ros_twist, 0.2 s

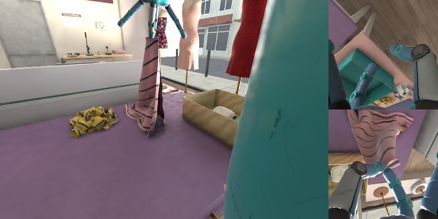R 416 -474 1141, 26 -14 -96, 44 -86 25, 0, tips 0 -5 122, 96 0 108, 0 9 122, -96 0 108. L 267 266 1102, 1 1 -100, -94 33 -1, 30, tips 0 22 123, 95 0 110, 0 -21 123, -93 0 111. Base. Head -58 25. Camera 125 -78 1116, 48 -77 -42, -85 -53 0

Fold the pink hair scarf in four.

right_twist: {linear: {x: -0.037, y: 0.078, z: 0.115}, angular: {x: -0.19, y: -0.12, z: 0.43}}
right_gripper: {position: 0.000}
right_thumb: {thumb_x: 0.000, thumb_y: 0.000, thumb_z: 0.000}
right_index: {index_x: 0.000, index_y: 0.000, index_z: 0.000}
right_middle: {middle_x: 0.000, middle_y: 0.000, middle_z: 0.000}
right_ring: {ring_x: 0.000, ring_y: 0.000, ring_z: 0.000}
left_twist: {linear: {x: 0.000, y: 0.000, z: 0.000}, angular: {x: 0.00, y: 0.00, z: 0.00}}
left_gripper: {position: 0.030}
left_thumb: {thumb_x: 0.000, thumb_y: 0.000, thumb_z: 0.000}
left_index: {index_x: 0.000, index_y: 0.000, index_z: 0.000}
left_middle: {middle_x: 0.000, middle_y: 0.000, middle_z: 0.000}
left_ring: {ring_x: 0.000, ring_y: 0.000, ring_z: 0.000}
cmd_vel: {linear: {x: 0.000, y: 0.000}, angular: {z: 0.00}}
head: {pan: 0.00, tilt: 0.00}
